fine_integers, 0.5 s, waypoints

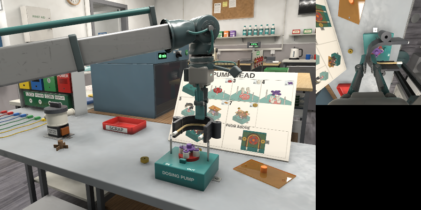R 565 666 1055, 1 0 -100, 7 -100 0, 10. Base. Camera 838 27 1241, -54 81 -23, 84 54 -3
56478,66616,105523,-31387,-1094,-82,952,0,0,0

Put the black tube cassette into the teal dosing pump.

54097,66977,104523,-31393,-967,-32,38,17,-17,7
